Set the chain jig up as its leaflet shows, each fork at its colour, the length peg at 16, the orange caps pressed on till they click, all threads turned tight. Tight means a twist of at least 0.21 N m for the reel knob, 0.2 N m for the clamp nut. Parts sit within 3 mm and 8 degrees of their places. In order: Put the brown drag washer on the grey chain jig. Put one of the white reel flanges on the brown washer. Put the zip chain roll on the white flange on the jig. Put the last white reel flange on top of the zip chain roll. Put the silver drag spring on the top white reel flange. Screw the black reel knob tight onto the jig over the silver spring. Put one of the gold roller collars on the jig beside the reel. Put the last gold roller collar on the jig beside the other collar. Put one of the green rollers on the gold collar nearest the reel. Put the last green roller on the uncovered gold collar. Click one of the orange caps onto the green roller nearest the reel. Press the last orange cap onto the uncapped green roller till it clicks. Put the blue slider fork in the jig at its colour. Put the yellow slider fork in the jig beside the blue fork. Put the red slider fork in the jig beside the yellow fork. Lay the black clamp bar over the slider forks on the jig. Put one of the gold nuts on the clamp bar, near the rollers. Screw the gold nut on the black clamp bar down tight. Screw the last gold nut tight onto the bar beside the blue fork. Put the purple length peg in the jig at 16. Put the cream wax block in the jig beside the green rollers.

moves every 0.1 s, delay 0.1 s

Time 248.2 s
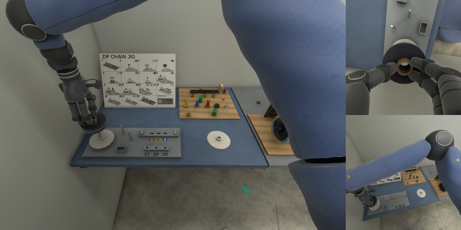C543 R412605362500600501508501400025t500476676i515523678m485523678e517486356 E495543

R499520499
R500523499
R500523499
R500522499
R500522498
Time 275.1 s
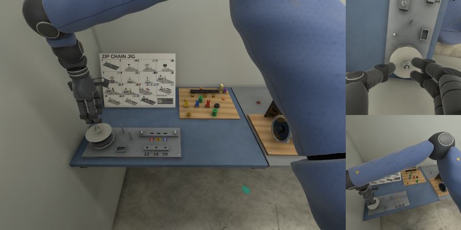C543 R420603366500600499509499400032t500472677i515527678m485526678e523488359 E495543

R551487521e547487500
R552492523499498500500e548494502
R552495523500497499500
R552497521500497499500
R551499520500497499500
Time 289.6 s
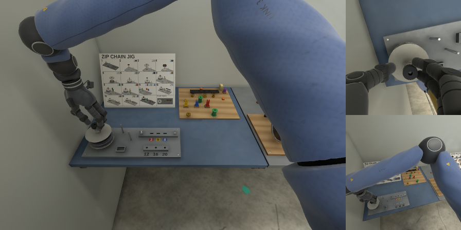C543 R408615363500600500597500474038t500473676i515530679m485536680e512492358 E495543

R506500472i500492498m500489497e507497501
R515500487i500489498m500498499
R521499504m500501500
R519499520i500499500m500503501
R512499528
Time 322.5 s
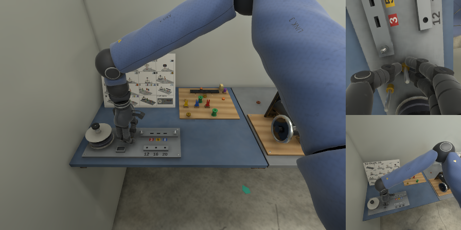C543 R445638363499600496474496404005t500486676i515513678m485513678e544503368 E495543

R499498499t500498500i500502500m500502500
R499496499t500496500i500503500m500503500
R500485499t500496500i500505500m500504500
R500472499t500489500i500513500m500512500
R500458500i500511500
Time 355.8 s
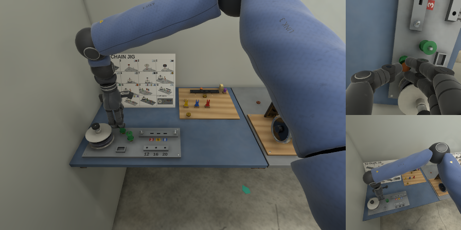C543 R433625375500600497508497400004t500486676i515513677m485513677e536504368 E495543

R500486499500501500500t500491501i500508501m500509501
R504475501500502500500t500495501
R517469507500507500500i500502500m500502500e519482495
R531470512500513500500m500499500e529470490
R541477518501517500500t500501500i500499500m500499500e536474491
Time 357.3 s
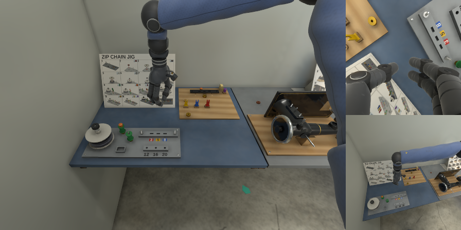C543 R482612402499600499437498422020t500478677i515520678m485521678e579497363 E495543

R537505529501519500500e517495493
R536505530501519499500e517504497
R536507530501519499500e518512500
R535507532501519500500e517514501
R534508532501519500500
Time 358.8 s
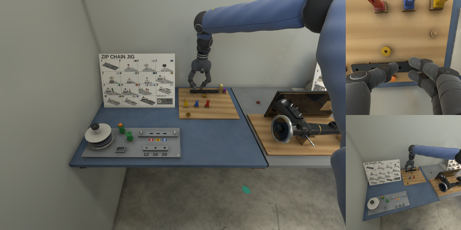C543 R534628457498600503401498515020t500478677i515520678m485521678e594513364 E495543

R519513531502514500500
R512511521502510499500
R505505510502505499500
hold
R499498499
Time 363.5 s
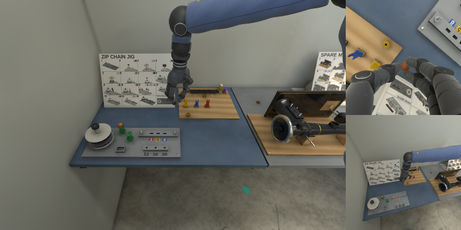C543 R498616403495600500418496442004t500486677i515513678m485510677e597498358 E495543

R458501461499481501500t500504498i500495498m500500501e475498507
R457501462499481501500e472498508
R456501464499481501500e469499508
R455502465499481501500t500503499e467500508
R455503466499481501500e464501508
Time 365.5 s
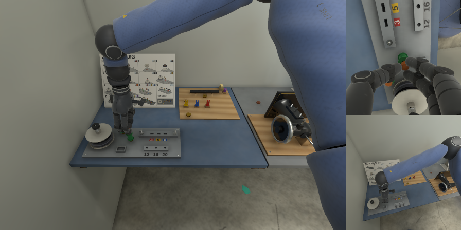C543 R445622363494599492482491402004t500486676i515513678m485510678e552496366 E495543

R499501500
R499502499499500501500
R499503498
R499504499
R499504499
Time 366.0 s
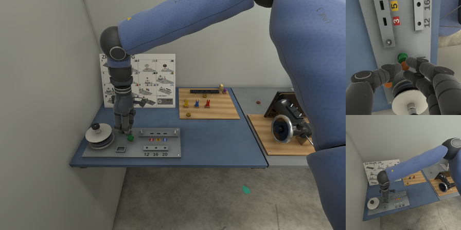C543 R445623363492599490482489402004t500486676i515513678m485510678e554498367 E495543

R499505499
R499504499
R499502499
R499498499
Rt500504498
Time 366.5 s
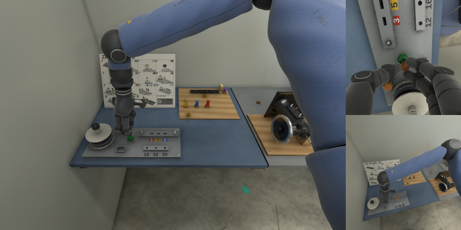C543 R445625364492599490482489402004t500486676i515513678m485510678e554500367 E495543

R499499499
hold
hold
hold
R499500499m500499499
Rt500509497i500492497m500496498
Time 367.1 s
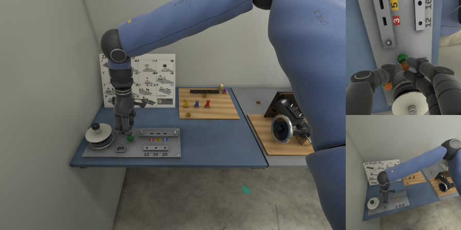C543 R445625363492599490482489402004t500486676i515513678m485510678e554500367 E495543

R499502499t500513495i500488496m500492497
R499503499t500515494i500487495m500491497
R499504498t500516493i500485494m500491496
R499504498t500517491i500484493m500490495
R499504498
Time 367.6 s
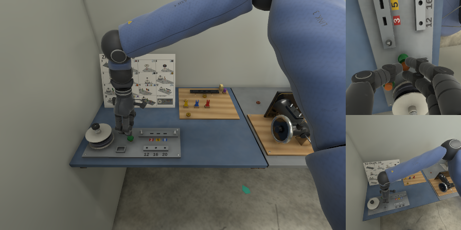C543 R445625364491599490482489402000t500487676i515512678m485508677e554500368 E495543

Rt500517492m500492497
Ri500484493
hold
Rt500513494i500488495m500495498
R499501498t500504498i500496498m500498499
R499499499t500499500i500501500m500501500
R499498499t500498500i500502500m500503500
R499496499t500497500i500503500m500504500
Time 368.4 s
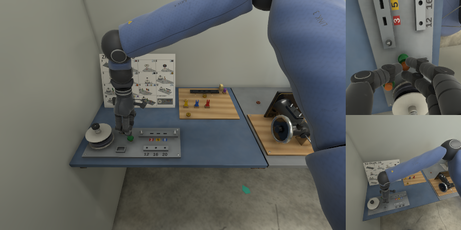C543 R445625364492599490482489402001t500486675i515514678m485506676e554500368 E495543

R500486500t500496500i500503500m500505501
R504476502500501500500t500495501i500505500m500509502
R516472511501504499500i500503500m500508502
R529475521501506499500e528485492
R537482528500507498500m500504501e533490493
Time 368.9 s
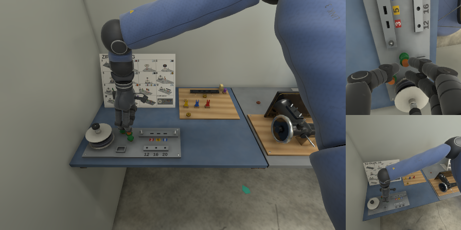C543 R448617366492599491480489403014t500481676i515519678m485515677e559496366 E495543

R540489530500508498500t500499500e533495494
R541495531501508498500e532499495
R542497531501508498500e530500495
R542500530501508497500e528502495
R542502530501508497500e526503495
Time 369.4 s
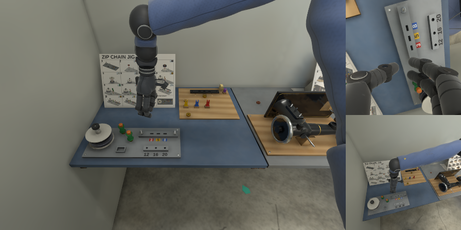C543 R469612382493599493466491406017t500479676i515519678m485519678e576493362 E495543

R541503530502508498500e525505496
R541504531502508498500e525505496
R542505530502508498500e523506496
R542505530501508497500e520507497
R541506530502508497500e519507497
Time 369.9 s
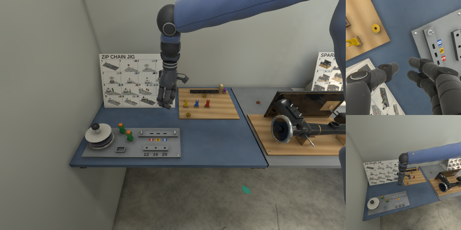C543 R491615398495600495453493412017t500479676i515519678m485519678e590494359 E495543

R541507531502509498500e519508497
R541508530502508498500e518508497
R541508530502508498500
R540509529502508498500
R538510527502508498500
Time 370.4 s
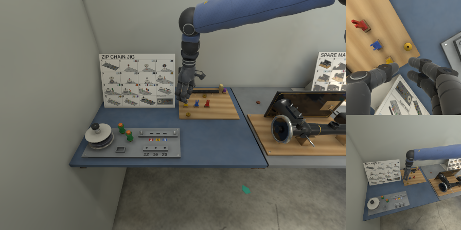C543 R513619415497600498440497420017t500479676i515519678m485519678e600498357 E495543

R530509522502506498500
R520508515502504498500
R509503507e500502501
hold
hold
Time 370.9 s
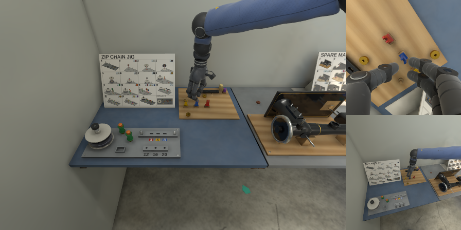C543 R527624425499600500433499426017t500479676i515519678m485519678e604501356 E495543

hold
R500507499500499500500i500499500
R499515499500498500500t500501500
R499519499
R499518499
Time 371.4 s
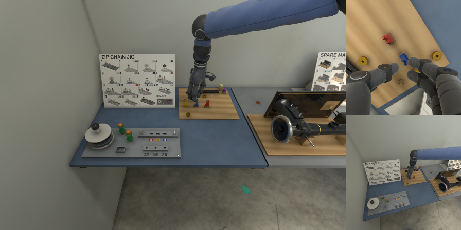C543 R527627425500600500434500425017t500479676i515519678m485519678e604503357 E495543

R499514498
R499509498
R499504499
hold
hold
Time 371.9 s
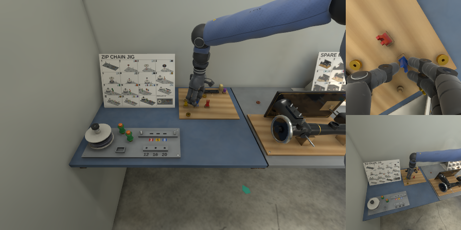C543 R527634425500600500434500425016t500480676i515518678m485519678e604507359 E495543

hold
Rt500504500i500495500m500495500
hold
Rt500504500i500495500m500495500
Rt500504500i500495500m500495500
Rt500504500i500495500m500495500
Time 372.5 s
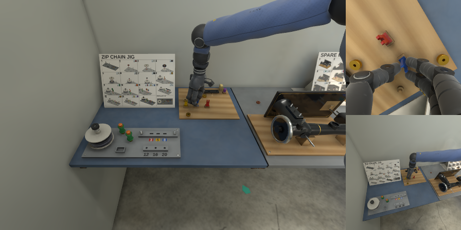C543 R527634425500600500434500425007t500485676i515513678m485514678e604507359 E495543

Rt500504500i500495500m500495500
Rt500504500i500496500m500495500
Rt500501499i500498499m500499499
Rt500503498i500496498m500498499
Rt500506497i500493497m500497498
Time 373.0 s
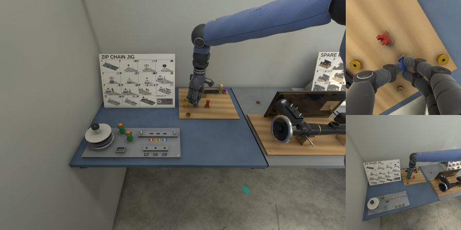C543 R527634425500600500434500425000t500488676i515509679m485508678e604507359 E495543

R499495499t500508497i500493497m500496498
R499489499i500492497m500496498
R494485493
R486486482e496491498
R476488471499500500500
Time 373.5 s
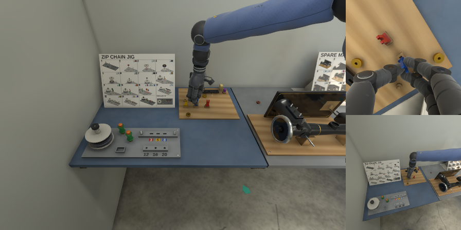C543 R525630423499600500434500425000t500490675i515509678m485505676e605506358 E495543

R469491463
R465494458498500500500
R465496456
R464497456498500500500e485498505
R465498456498500500500e482498506
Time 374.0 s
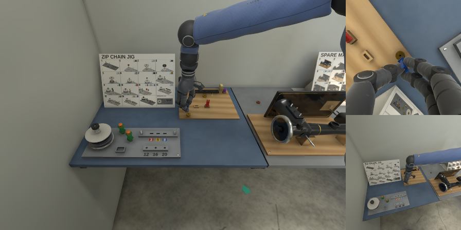C543 R509627404500600499434499425000t500490675i515509678m485505676e601502358 E495543

R464498457e481500507
R465498457498501500500e481501507
R465499457i500491496e479503508
R465500458498500500500e478503508
R469502463e480504508
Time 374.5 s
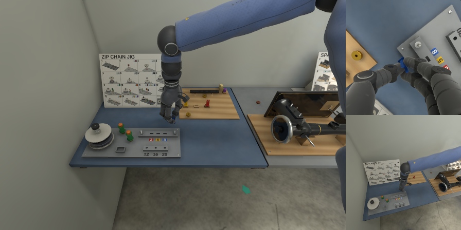C543 R491627381500600497434498425000t500490675i515509678m485505676e591500361 E495543

R477503471498500501500e485505506
R486502482
R494501492
hold
R499499499
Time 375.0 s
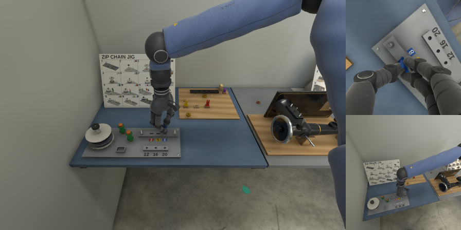C543 R483629371500600495434496425000t500490675i515509678m485505676e583501364 E495543

hold
R499499499499501500500
R500499499498502501500
R500500499498502501500
R500502499498502501500
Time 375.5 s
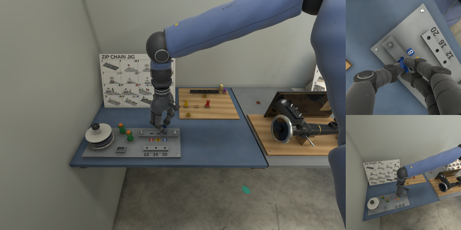C543 R483629371499600493432494427000t500490675i515509678m485505676e584502364 E495543

R499503499
R499503500
R499503499
R500504499
R500504499
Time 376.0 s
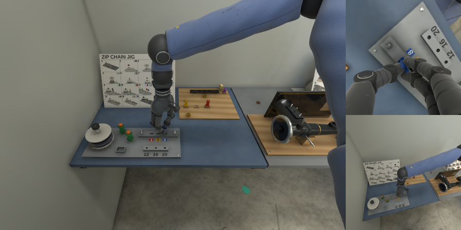C543 R483631371498600491431492428000t500490675i515509678m485505676e585504365 E495543

R499504499
R499504499
R499504499
R499503499
hold
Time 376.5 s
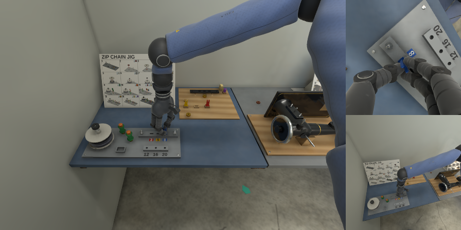C543 R483634371498600491431492428000t500491675i515509678m485505676e585506365 E495543

R499499499
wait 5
R499498499t500503499i500494498m500499500
Rt500501500i500499500m500499500
R499498499t500499500i500501500m500501500
R499495499t500498500i500502500m500503500
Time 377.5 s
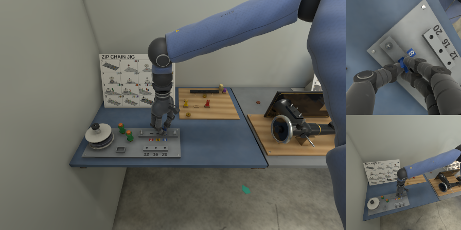C543 R483633371498600491431492428000t500490676i515510679m485505676e585506365 E495543

R499484499t500496500i500503500m500504500
R500471499t500493500i500507500m500508501
R501457502t500493500i500508499m500509501
R503449508i500506499m500508501e509470485
R510452520501500499500m500506501
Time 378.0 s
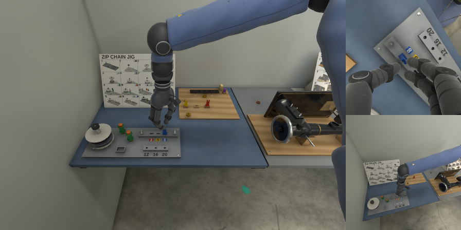C543 R484620372498600492431492428011t500482676i515517678m485514677e587500363 E495543

R516462532i500501500
R522479543502499499500t500499501
R525493548e510498496
R526504549502499499500e507504500
R525510549503500499500e505508502
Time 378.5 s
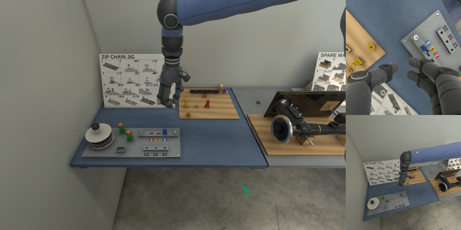C543 R494607392498600494432494427016t500480677i515519678m485518678e592491357 E495543

R524516547504500499500e503512505
R524520546504499499500e502514506
R524523545
R522524542503499499500
R517522532503500499500
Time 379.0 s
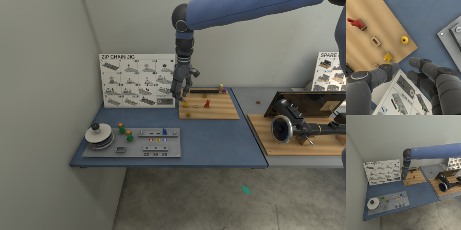C543 R507617417499600497433497426016t500480677i515519678m485518678e594497359 E495543

R511517521503500499500
R505510510
R501503503
hold
hold
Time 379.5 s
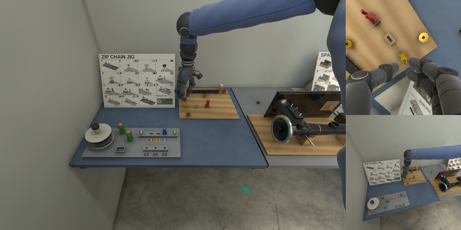C543 R512624425500600500433499426016t500480677i515519678m485518678e593502361 E495543

R499506499501499500500
R499514499501498500500
R499519499e497511505
R499518499
R499515498
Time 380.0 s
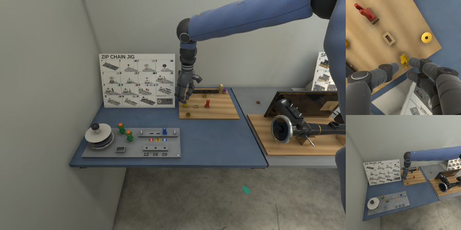C543 R511630425500600500434500425016t500480677i515519678m485518678e593504362 E495543

R499510499
hold
R499500499
hold
hold
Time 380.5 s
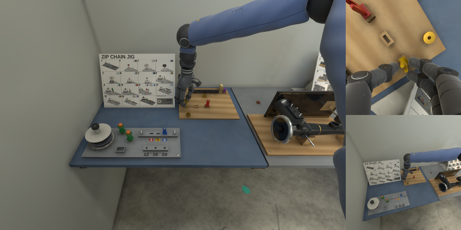C543 R511634425500600500434500425016t500480677i515519678m485518678e593507363 E495543

R500498499t500505499i500496500m500497500
Rt500506499m500496500
Rt500505500i500495500
Rt500504500i500495500m500496500
Rt500504500i500496500m500496500
Rt500505500i500495500m500496500
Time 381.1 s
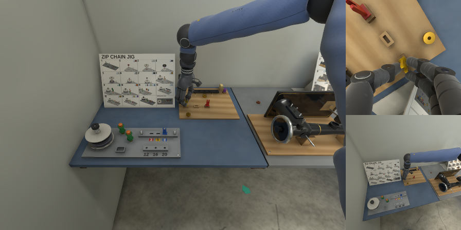C543 R511634425500600501434500425005t500486676i515514678m485514678e593507363 E495543

Rt500504500i500495500m500496500
Rt500501500i500499500m500496500
Ri500499499m500501500
Rt500504498i500496498m500499499
Rt500507497i500494498m500497499
